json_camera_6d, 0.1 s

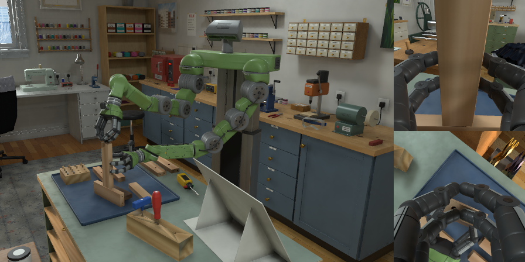R -386 34 1506, -17 96 -24, -96 -11 26, 0, tips 19 -6 146, 18 7 146, -18 6 143, -18 -6 143. L -386 150 1556, -66 18 -73, -75 -21 63, 42, tips 18 30 145, 18 -29 145, -18 -29 144, -18 29 145. Base. Camera 747, 2 -96 -28
{"right": {"position": [-0.386, 0.034, 1.506], "rotation": [-0.224, -0.273, -0.936, -0.959, -0.109, 0.262], "gripper": 0.000, "thumb": [0.019, -0.006, 0.146], "index": [0.018, 0.007, 0.146], "middle": [-0.018, 0.006, 0.143], "ring": [-0.018, -0.006, 0.143]}, "left": {"position": [-0.386, 0.150, 1.556], "rotation": [0.040, -0.963, -0.268, -0.748, -0.207, 0.631], "gripper": 0.042, "thumb": [0.018, 0.030, 0.145], "index": [0.018, -0.029, 0.145], "middle": [-0.018, -0.029, 0.144], "ring": [-0.018, 0.029, 0.145]}, "base": [0.000, 0.000, 0.000]}

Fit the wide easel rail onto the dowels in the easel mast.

{"right": {"position": [-0.390, 0.048, 1.507], "rotation": [-0.234, -0.255, -0.938, -0.959, -0.097, 0.265], "gripper": 0.000, "thumb": [0.019, -0.003, 0.145], "index": [0.018, 0.003, 0.145], "middle": [-0.018, 0.006, 0.144], "ring": [-0.018, -0.005, 0.145]}, "left": {"position": [-0.385, 0.167, 1.559], "rotation": [0.020, -0.956, -0.294, -0.748, -0.209, 0.630], "gripper": 0.028, "thumb": [0.018, -0.017, 0.117], "index": [0.018, 0.031, 0.100], "middle": [-0.018, 0.031, 0.100], "ring": [-0.018, -0.032, 0.099]}, "base": [0.000, 0.000, 0.000]}
